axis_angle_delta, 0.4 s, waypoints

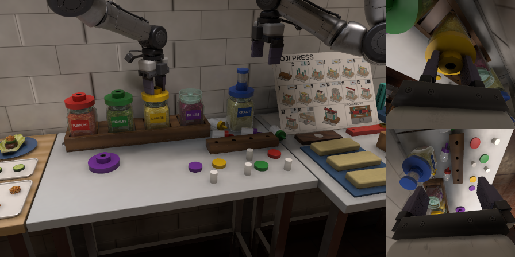R 160 -61 299, -1 1 -100, -98 17 1, 94. L 365 237 180, 0 0 -100, 40 -92 0, 43. Base. Camera -581 598 515, 79 -43 -44, -47 -88 0

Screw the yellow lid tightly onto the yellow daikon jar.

right position: 0.0 0.0 0.0
left position: 0.0 0.0 0.0; gripper: 5.4
base: 0.0 0.0 0.0
